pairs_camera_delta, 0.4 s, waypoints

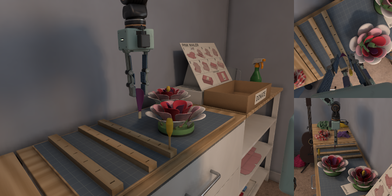R -28 -29 616, 4 97 25, 81 -17 56, 32. Base. Camera 1108, -3 -97 -25

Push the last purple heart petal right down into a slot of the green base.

position x=+60 y=-55 z=+30 rotation rx=+1.6 ry=+30.0 rz=+7.5 grip=-1 | base forward=+0 left=+0 turn_left=+0.0
